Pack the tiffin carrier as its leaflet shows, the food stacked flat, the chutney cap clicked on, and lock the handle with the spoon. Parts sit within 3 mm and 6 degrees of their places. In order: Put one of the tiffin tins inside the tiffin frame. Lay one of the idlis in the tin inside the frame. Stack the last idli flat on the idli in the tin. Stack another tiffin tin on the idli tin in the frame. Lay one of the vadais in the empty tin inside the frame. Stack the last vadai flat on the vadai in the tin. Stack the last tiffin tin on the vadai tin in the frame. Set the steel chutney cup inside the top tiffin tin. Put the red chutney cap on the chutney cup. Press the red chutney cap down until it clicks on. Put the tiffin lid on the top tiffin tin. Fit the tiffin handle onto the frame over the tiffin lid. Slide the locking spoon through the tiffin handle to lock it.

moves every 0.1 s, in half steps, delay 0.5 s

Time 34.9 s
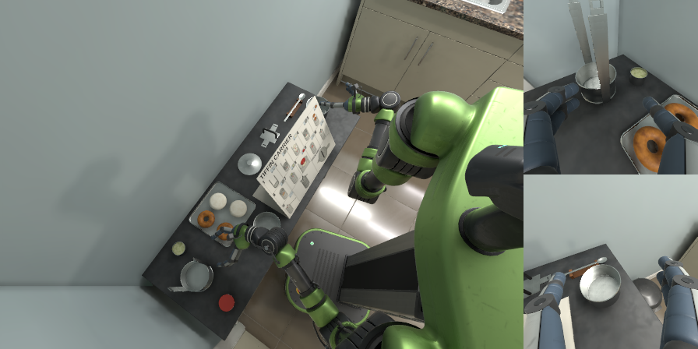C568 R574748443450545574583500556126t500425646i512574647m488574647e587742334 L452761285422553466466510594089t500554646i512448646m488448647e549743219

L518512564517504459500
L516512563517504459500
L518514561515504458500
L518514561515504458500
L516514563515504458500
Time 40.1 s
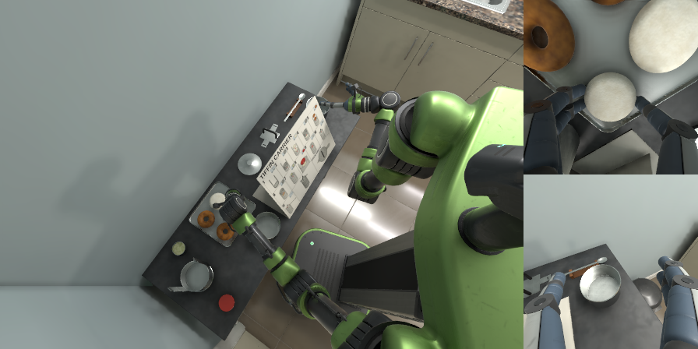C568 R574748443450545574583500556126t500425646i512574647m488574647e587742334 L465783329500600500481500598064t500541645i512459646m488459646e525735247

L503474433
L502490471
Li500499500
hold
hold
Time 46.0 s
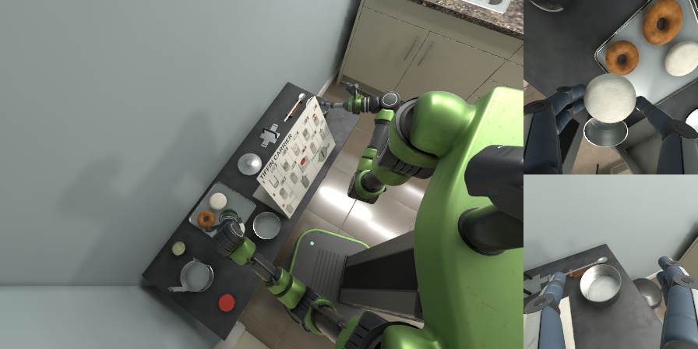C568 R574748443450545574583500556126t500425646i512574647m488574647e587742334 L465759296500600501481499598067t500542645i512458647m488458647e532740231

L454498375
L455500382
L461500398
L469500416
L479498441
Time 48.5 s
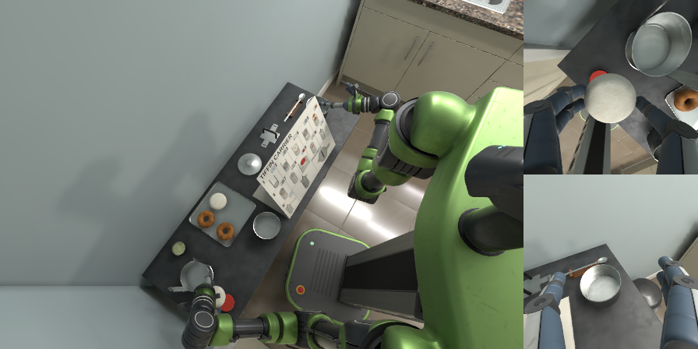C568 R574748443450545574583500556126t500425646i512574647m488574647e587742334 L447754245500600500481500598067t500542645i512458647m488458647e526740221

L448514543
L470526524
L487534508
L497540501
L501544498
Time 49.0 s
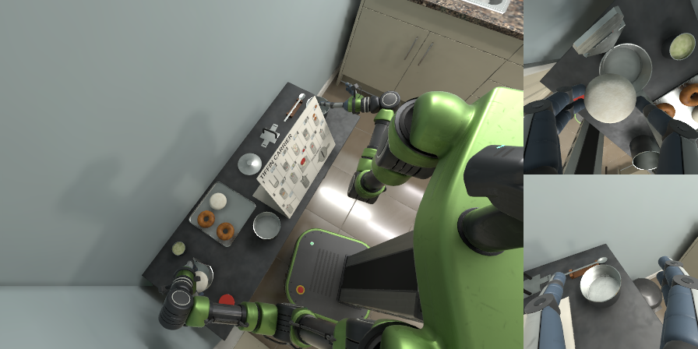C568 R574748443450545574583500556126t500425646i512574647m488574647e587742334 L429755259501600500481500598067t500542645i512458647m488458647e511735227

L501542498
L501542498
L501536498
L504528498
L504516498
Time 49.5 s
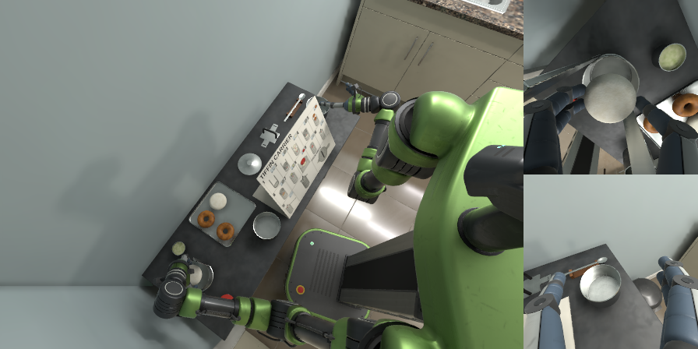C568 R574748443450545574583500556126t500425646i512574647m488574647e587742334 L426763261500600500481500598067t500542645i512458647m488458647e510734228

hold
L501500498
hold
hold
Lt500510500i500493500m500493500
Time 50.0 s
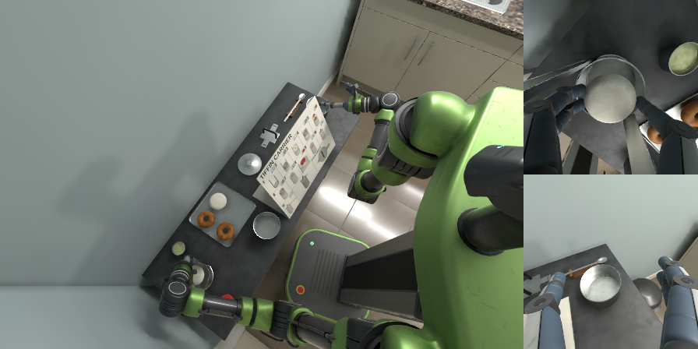C568 R574748443450545574583500556126t500425646i512574647m488574647e587742334 L427769261500600500481500598067t500542645i512458647m488458647e512735227

hold
Lt500510500i500493500m500493500
Lt500509499i500493499m500493499
Lt500506500i500493499m500493499
Lt500504500i500494499m500494499
Lt500503501i500496500m500496500
Lt500503500i500497500m500497500
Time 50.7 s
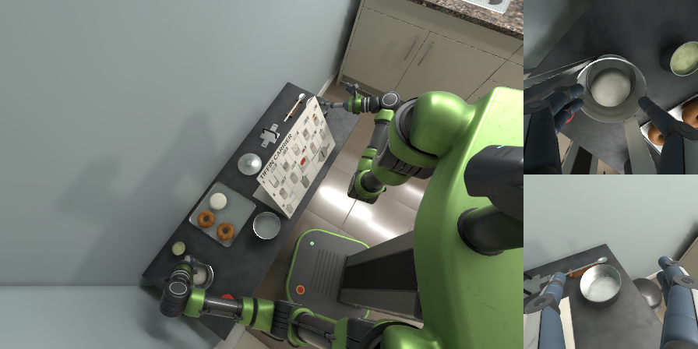C568 R574748443450545574583500556126t500425646i512574647m488574647e587742334 L427770261500600500481500598084t500552645i512452647m488451647e512735227

Lt500503500
Lt500503500i500498500m500498500
Lt500503500m500498500
Lt500503500i500498500
Lt500503500m500498500
Lt500501500i500494500m500495500
Lt500504500i500491500m500492500
L501498498t500504500
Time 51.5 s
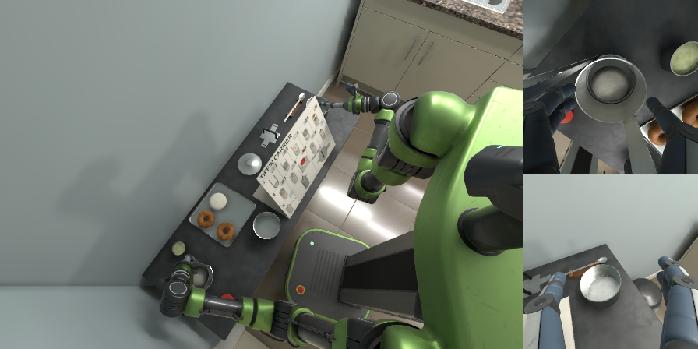C568 R574748443450545574583500556126t500425646i512574647m488574647e587742334 L427770261500600500481500598104t500563645i512443646m488442646e512735227

L499496502500496500500i500496500
L497496505500488500500
L493498510500478500500
L491500513502470501500
L492500516500468500500
L491498518500468500500
L492498516500470500500
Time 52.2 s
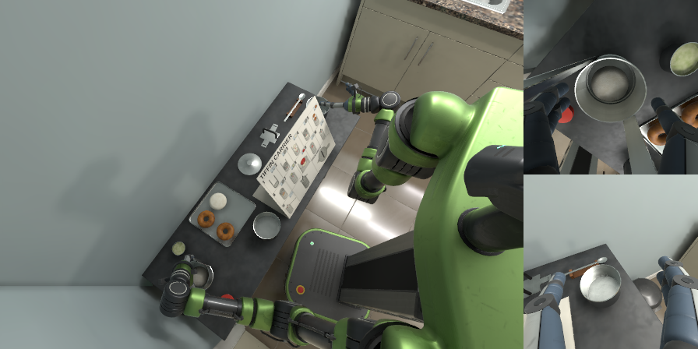C568 R574748443450545574583500556126t500425646i512574647m488574647e587742334 L426769262500600500477500597117t500568645i512434646m488434646e512735227

L492498512502474501500
L495498508502480501500
L498498506499488502500
L501498503499494502500
hold
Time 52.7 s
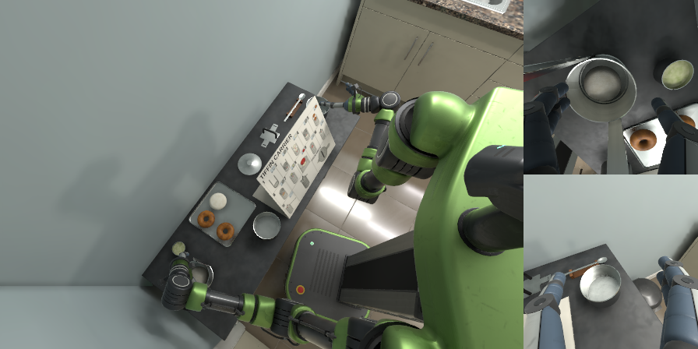C568 R574748443450545574583500556126t500425646i512574647m488574647e587742334 L424769266500600500455500589117t500568645i512434646m488434646e513735229

L501500498
hold
hold
hold
L501512498
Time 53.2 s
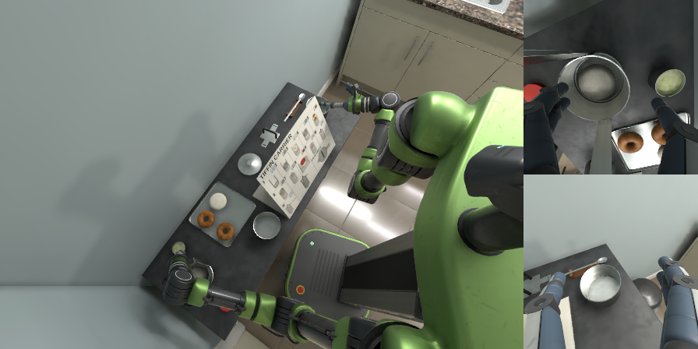C568 R574748443450545574583500556126t500425646i512574647m488574647e587742334 L423769267500600500448500586117t500568645i512434646m488434646e513735229

L501524498
L501536498
L501540498
L501544498
L502542497
L502536497
L501526498
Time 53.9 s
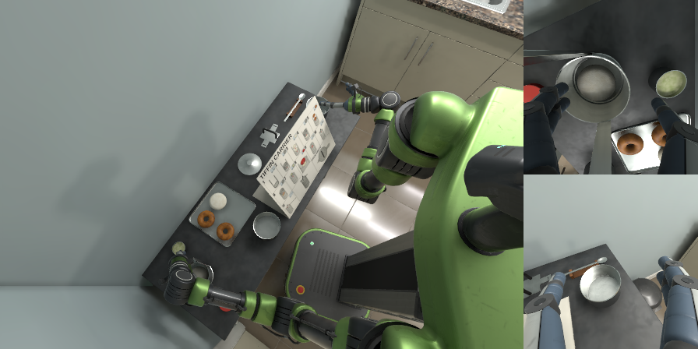C568 R574748443450545574583500556126t500425646i512574647m488574647e587742334 L423772267500600500449500586117t500568645i512434646m488434646e514736229

L500516500
L496506502
hold
L497496501m500500501
L501490498
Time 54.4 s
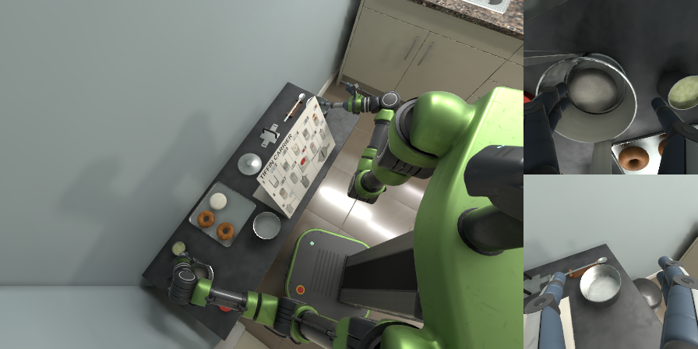C568 R574748443450545574583500556126t500425646i512574647m488574647e587742334 L423781267500600500449500586117t500568645i512434646m488434646e515736229

L502478497
L504464498
L502452497
L501448498
L501450498
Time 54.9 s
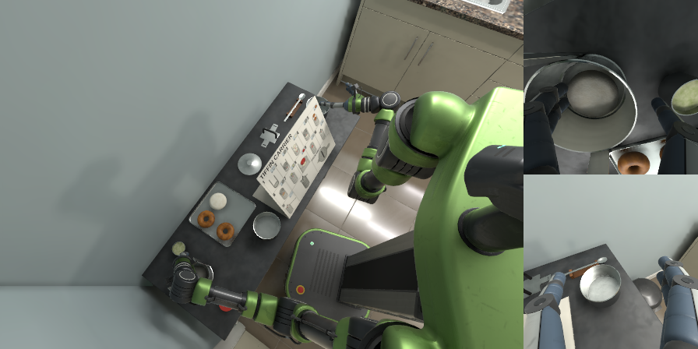C568 R574748443450545574583500556126t500425646i512574647m488574647e587742334 L423782267500600500449500586117t500568645i512434646m488433647e515736229

L501462498
L501472498
hold
hold
hold
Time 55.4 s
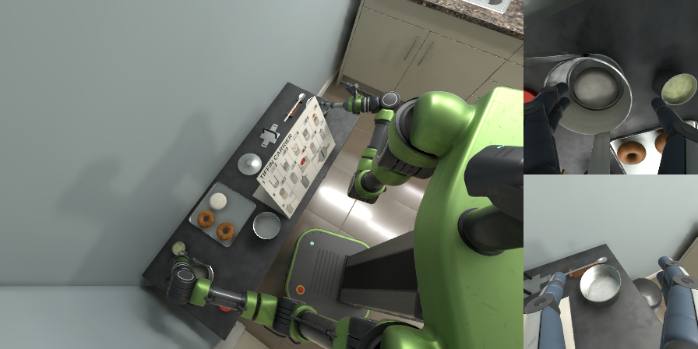C568 R574748443450545574583500556126t500425646i512574647m488574647e587742334 L423773267499600500449500586117t500568645i512434646m488433647e514735229

hold
hold
L503496492497504498500
L505492484493510496500
L508490477487518494500
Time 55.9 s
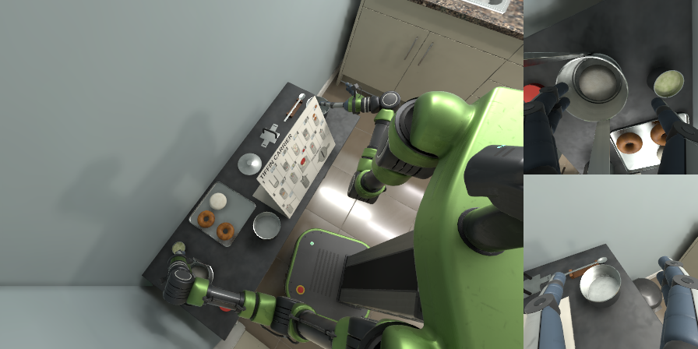C568 R574748443450545574583500556126t500425646i512574647m488574647e587742334 L423769267500600500449500586117t500568645i512434646m488433647e513735229

L510488470483524494500
L510488466479528491500
L511486464479528491500
L511486464479528491500
L511488464479528491500
L511492469481524493500
L509498475484520495500
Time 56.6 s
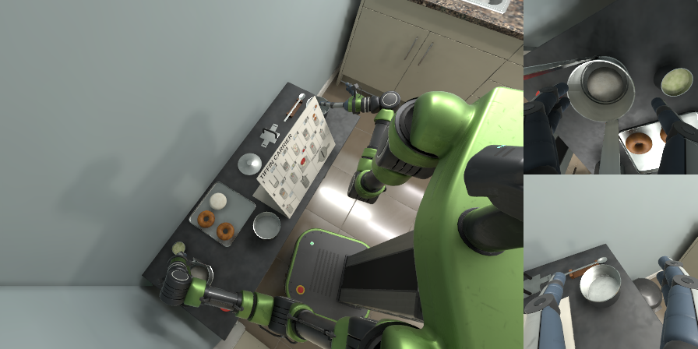C568 R574748443450545574583500556126t500425646i512574647m488574647e587742334 L424768262503599490460510591117t500568645i512434646m488433647e510734230

L505514484491512496500
L503530492
L502542497
L501546498
L501540498
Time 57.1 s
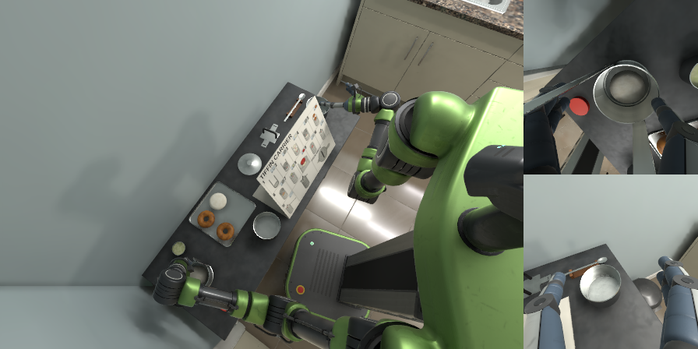C568 R574748443450545574583500556126t500425646i512574647m488574647e587742334 L426766255505597476478524594117t500568645i512434646m488433647e507732231

L501530498
L503518495
L505508492
hold
L503498495
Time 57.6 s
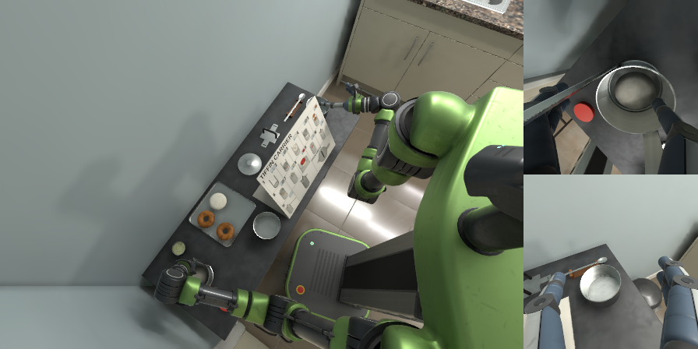C568 R574748443450545574583500556126t500425646i512574647m488574647e587742334 L426773254506596473482528594117t500568645i512434646m488433647e508733231

L501486498
L500472500t500499500
L500454500
L501444498
L501448498
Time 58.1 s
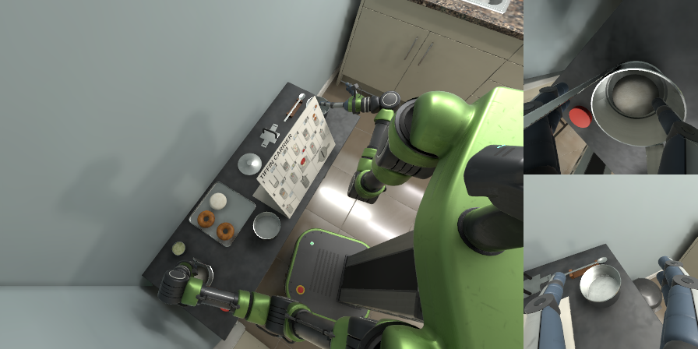C568 R574748443450545574583500556126t500425646i512574647m488574647e587742334 L427776253505596473482527595118t500568645i512434646m488433647e509733230

L501460498
hold
L501490498
hold
hold
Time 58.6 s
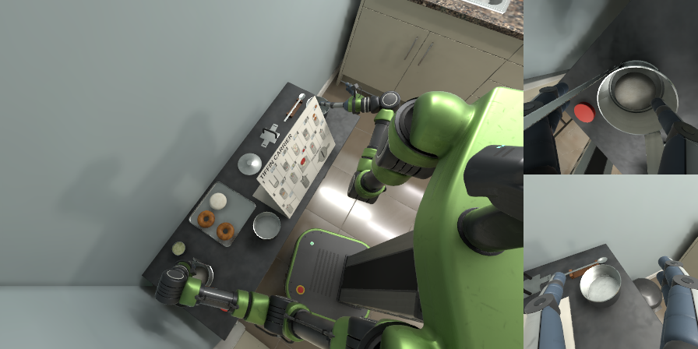C568 R574748443450545574583500556126t500425646i512574647m488574647e587742334 L427767253505596473482527595117t500567645i512434646m488433647e507733230

hold
L501490503506500502500t500491500i500510500m500507499
L501480510514500504500t500488500i500513500m500511499
L501464520524500506500t500488500i500513500m500511499
L504454524533500507500t500495500i500506500m500505500
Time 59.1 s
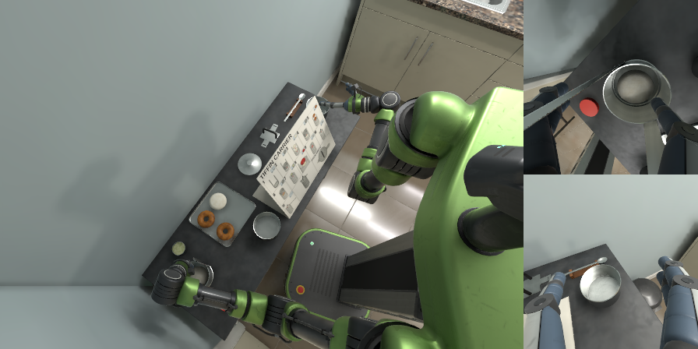C568 R574748443450545574583500556126t500425646i512574647m488574647e587742334 L427765253505596473482527594117t500567645i512434646m488433647e507732231

L515448517536500507500t500496500i500504500m500505500
L531454501533500505500t500493501i500506501m500506501
L559470471522500502500t500498500i500501500m500503500
L584486444
L602494430
L604492439
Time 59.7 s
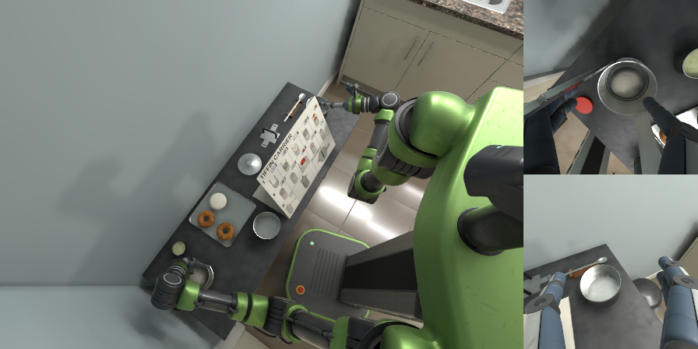C568 R574748443450545574583500556126t500425646i512574647m488574647e587742334 L427758258501600490481510598091t500554645i512448646m488446646e508733229

L575482494500500500500
L541472555
L511472605
L496478624498498499500
L491496628500496500500
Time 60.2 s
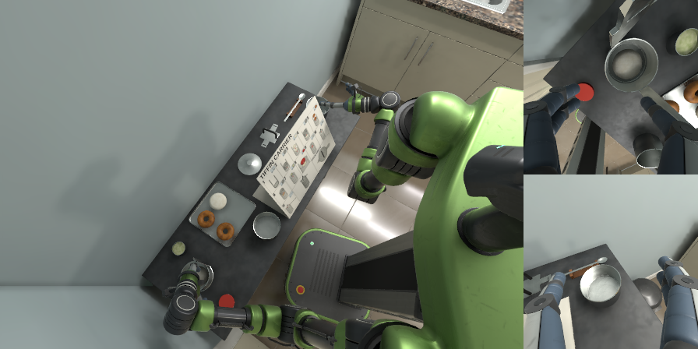C568 R574748443450545574583500556126t500425646i512574647m488574647e587742334 L444753248500600500481499598086t500552646i512449646m488449647e523739223

L491510628500494500500
L493526624503492499500
L493536622502492501500
L493544622502492501500
L491546621502492501500
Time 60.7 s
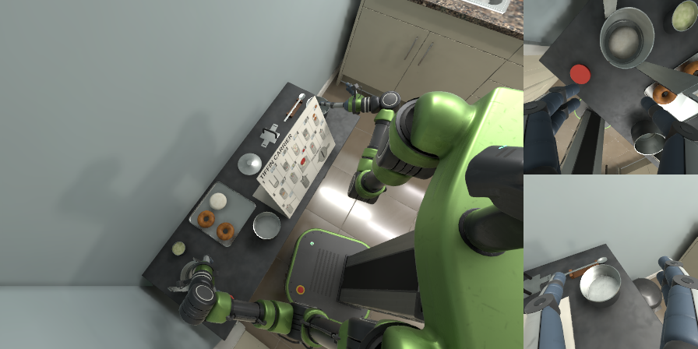C568 R574749444450545574583500556126t500425646i512574647m488574647e587742334 L448749267500600499480500598087t500552646i512449646m488449646e521738228

L491546621502490501500
L491544621502490501500
L491544621502490501500
L491544621502492501500
L490542615502492501500
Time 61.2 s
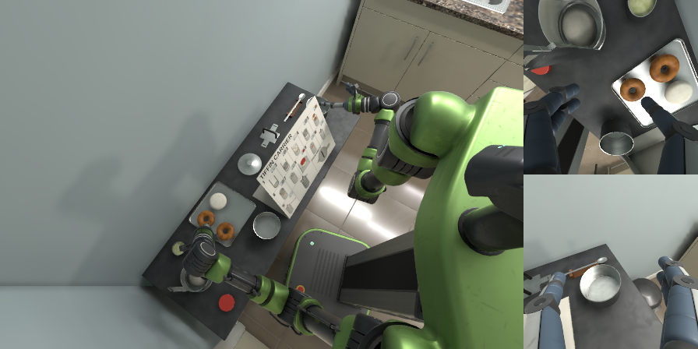C568 R574748443450545574583500556126t500425646i512574647m488574647e587742334 L446756292500600499475501597087t500552646i512449646m488449646e518736237

L492540609502492501500
L492534593
L494528575502494501500
L495518552
L497512534
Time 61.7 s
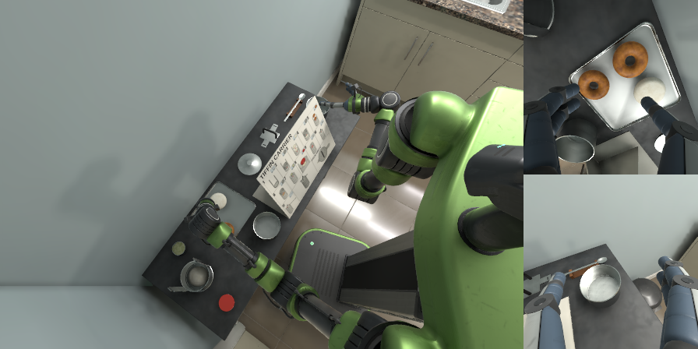C568 R574748443450545574583500556126t500425646i512574647m488574647e587742334 L444765318501600499469501595087t500552646i512449646m488449646e513730250

L499506516
hold
hold
hold
hold
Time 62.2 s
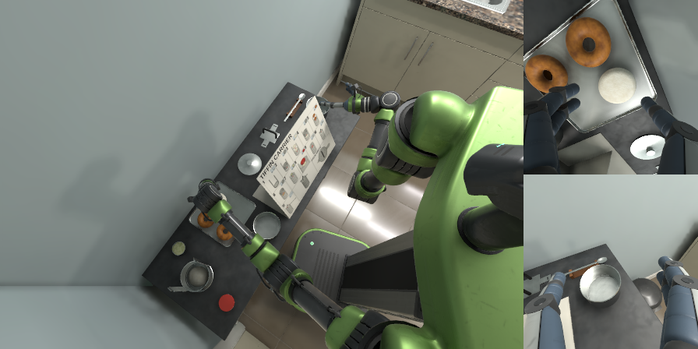C568 R574749444450545574583500556126t500425646i512574647m488574647e587742334 L443772337501600500465501593087t500552646i512449646m488449646e509724259

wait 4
L499512497502492501500
L498530496502486501500
L499550497500484500500
L499558497499486502500
L499552497
L499540497
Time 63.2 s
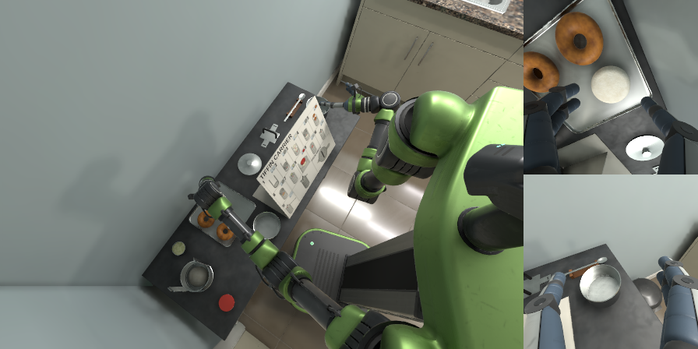C568 R574748443450545574583500556126t500425646i512574647m488574647e587742334 L442773338500600500464500593087t500552646i512449646m488449646e509724260

hold
L501508498
hold
hold
hold
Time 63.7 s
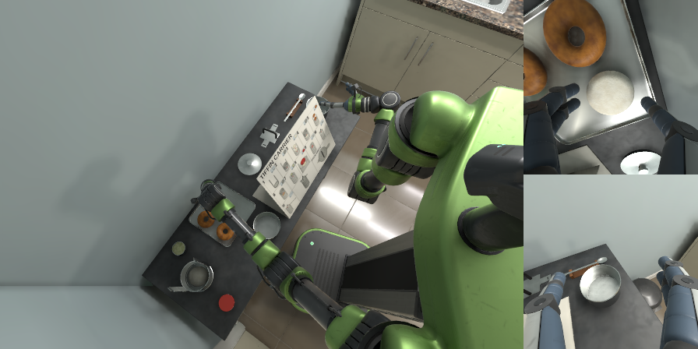C568 R574749443450545574583500556126t500425646i512574647m488574647e587742334 L442784338500600500456500590087t500552646i512449646m488449646e510725260

Lt500492500i500509500m500509500
Lt500488500i500512500m500512500
Lt500498500i500502500m500502500
Lt500495500i500504500m500504500
Lt500492499i500506500m500506500
Lt500490499i500508500m500508500
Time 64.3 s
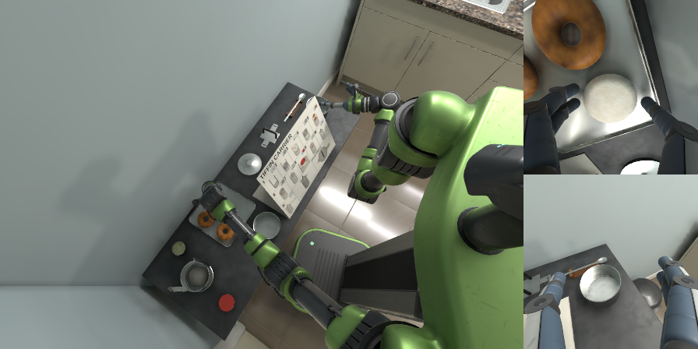C568 R574748443450545574583500556126t500425646i512574647m488574647e587742334 L442785338499600500456500590079t500549646i512453646m488453646e510725260

Lt500490500i500508500m500508500
Lt500491500i500509500m500509500
Lt500491499m500509499
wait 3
L501478498
L502456497
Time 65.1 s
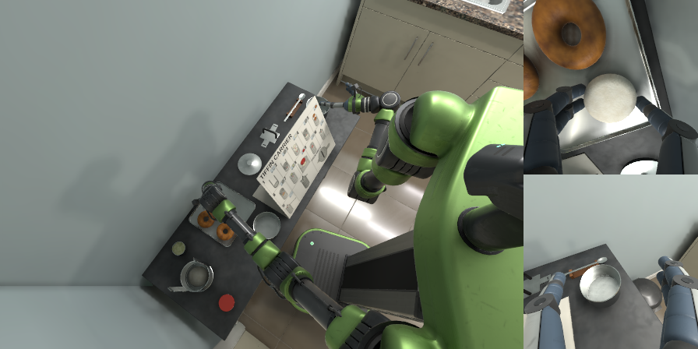C568 R574748443450545574583500556126t500425646i512574647m488574647e587742334 L442785338499600500456500590068t500543646i512458647m488458647e510725260

L503424488
L507406474500502500500
L514404442500504500500
L523418413501506498500
L528434390501508498500
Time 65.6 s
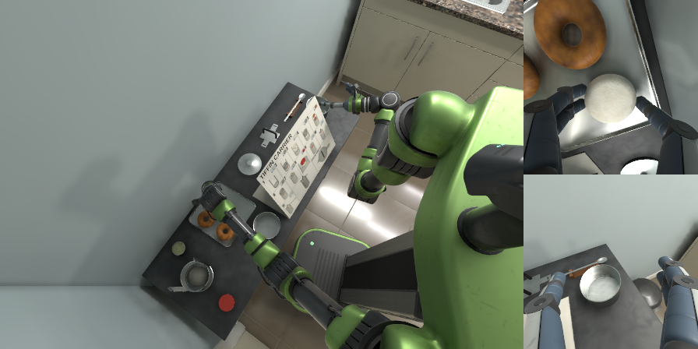C568 R574748443450545574583500556126t500425646i512574647m488574647e587742334 L442782338499600500456500590067t500543645i512459647m488458646e510725259

L529442381500510500500
L529446378498510499500
L529448378498510499500
L529448378498510499500
L529450378498510499500
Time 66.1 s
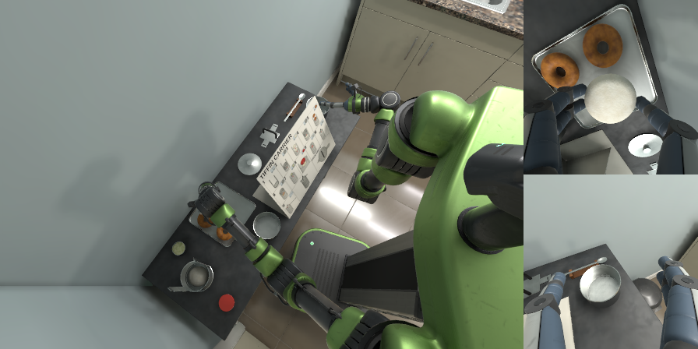C568 R574749443450545574583500556126t500425646i512574647m488574647e587742334 L445764325499600501458499591067t500543645i512459647m488458646e514730252

L525456376498510499500
L520464370498510499500
L512478367498512499500
L506492366498512499500
L499508366498510499500
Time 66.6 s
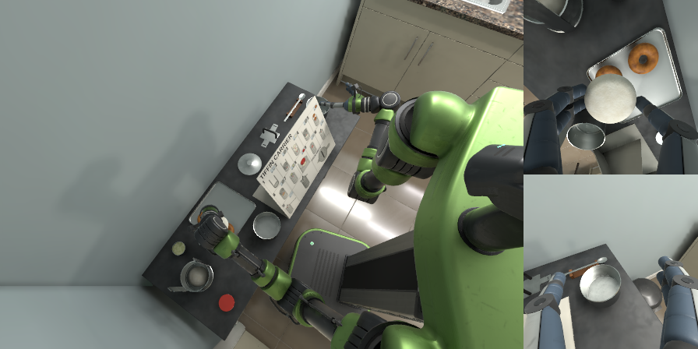C568 R574749443450545574583500556126t500425646i512574647m488574647e587742334 L451753300499600501465499594067t500543645i512459647m488458646e521737239

L493516367498510499500
L490522372498510499500
L489520381500510500500
L491518396
L492514414500506500500
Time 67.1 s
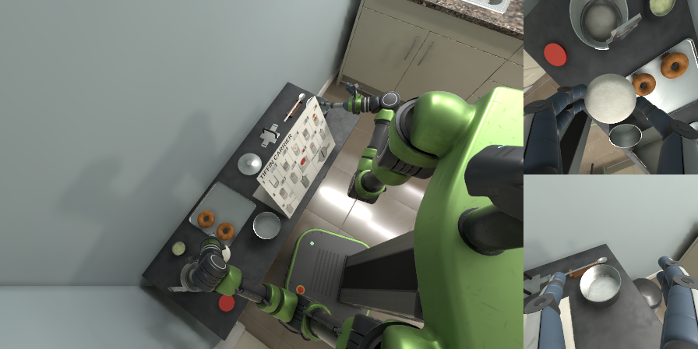C568 R574748443450545574583500556126t500425646i512574647m488574647e587742334 L453749272499600501473499596067t500543645i512459647m488458646e526740228

L495510437498504499500
L498506458
L500502478
hold
hold
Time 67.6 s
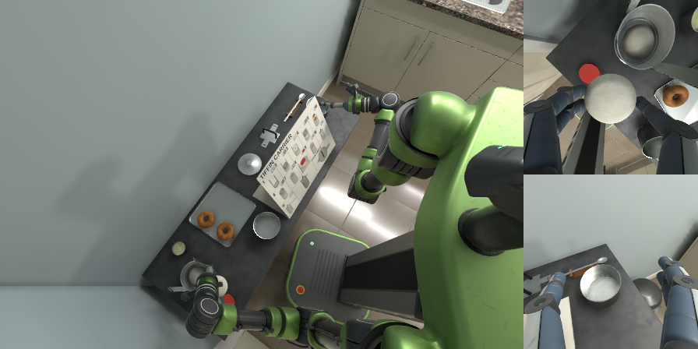C568 R574748443450545574583500556126t500425646i512574647m488574647e587742334 L451753248499600501479499598067t500543645i512459647m488458646e529741222

hold
hold
hold
L486500510
L468498524
L440498545500502500500
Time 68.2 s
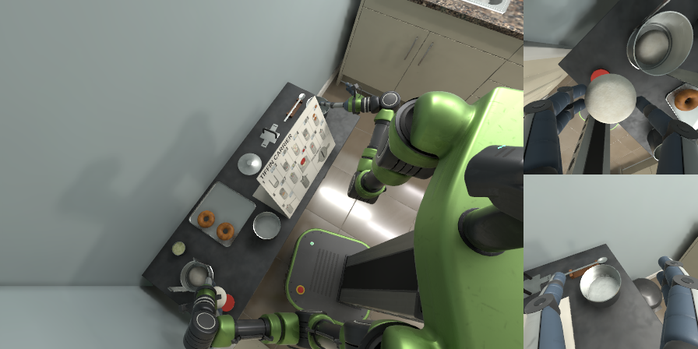C568 R574748443450545574583500556126t500425646i512574647m488574647e587742334 L451754242500600500480500598067t500543645i512459647m488458646e529741221

L423498560
L412498569
L412500569
L426506559
L445514545
L468526524
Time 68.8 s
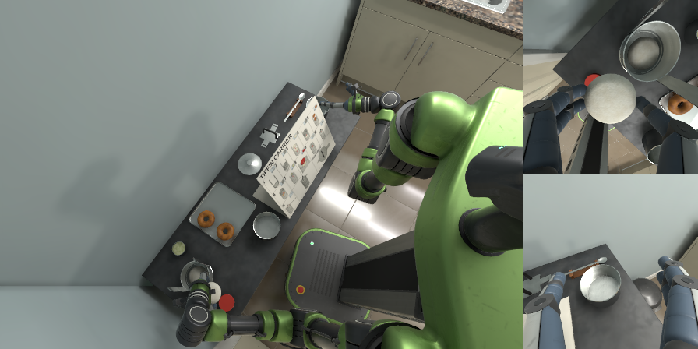C568 R574748443450545574583500556126t500425646i512574647m488574647e587742334 L440754250500600500481500598067t500543645i512459647m488458646e521739223

L486534510
L497540501
L502542497
L501542498
L502542497
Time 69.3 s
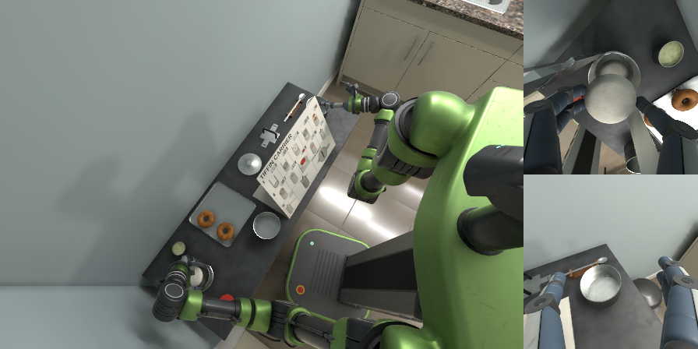C568 R574748443450545574583500556126t500425646i512574647m488574647e587742334 L427757261500600500481500598067t500543645i512459647m488458646e508733228

L501536498
L501530498
L501516498
hold
hold
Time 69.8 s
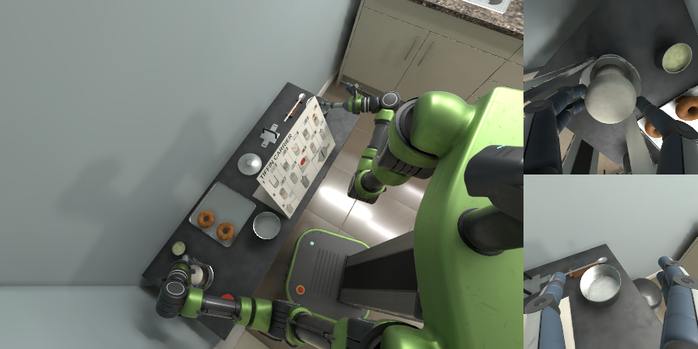C568 R574748443450545574583500556126t500425646i512574647m488574647e587742334 L426766261500600500481500598067t500543645i512459647m488458646e511735227

hold
hold
Lt500510500i500493500m500493500
hold
Lt500510500i500493500m500493500
L501500498t500508500i500493500m500493500
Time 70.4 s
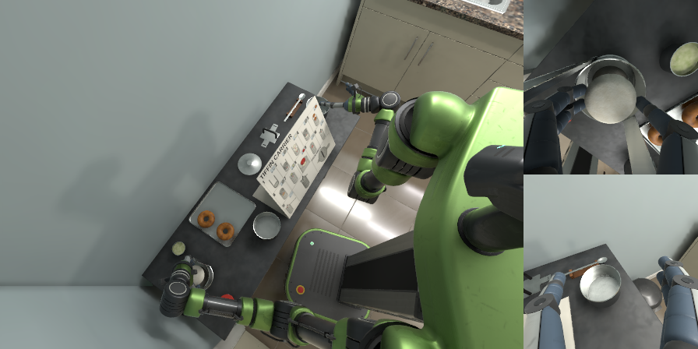C568 R574748443450545574583500556126t500425646i512574647m488574647e587742334 L426770261500600500481500598067t500543645i512459647m488458646e512735227

Li500493499m500493499
Lt500504500i500493499m500494499
Lt500503501i500494500m500495500
Lt500503500i500496500
Lt500503500i500497500
Lt500504500i500497500m500498500
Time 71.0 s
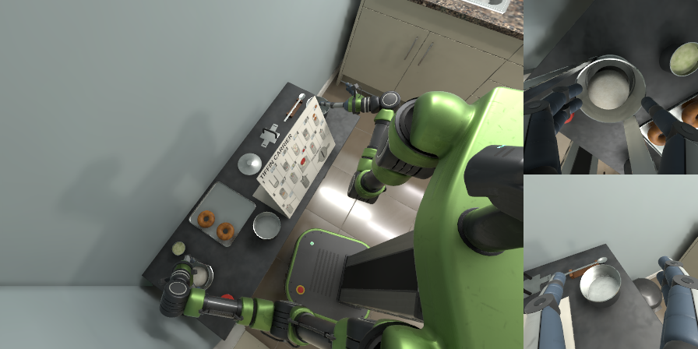C568 R574748443450545574583500556126t500425646i512574647m488574647e587742334 L426770261500600500481500598090t500556645i512449647m488449646e512735227

Li500497500m500497500
Lt500503500i500497500
Lt500503500i500497500m500498500
Li500495500m500494500
L501498498t500504500i500493500m500492500
L501496498m500494500
L501496503500494500500i500497500
L498496506500488500500
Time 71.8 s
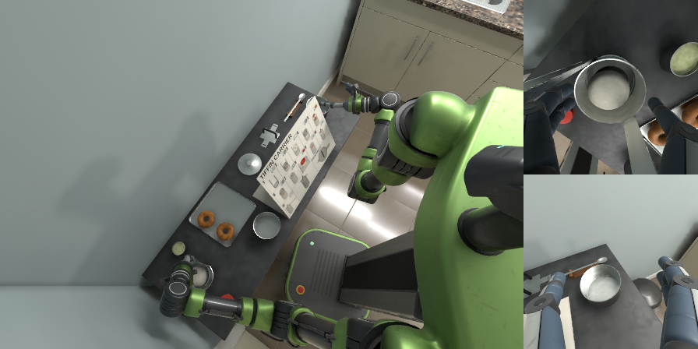C568 R574748443450545574583500556126t500425646i512574647m488574647e587742334 L426770261500600500481500598110t500565646i512438647m488438647e512735227

L495498511500478500500
L493498515500472500500
L492500516500468500500
L494500517500468500500
L493498515500472500500
L494498513501476503500
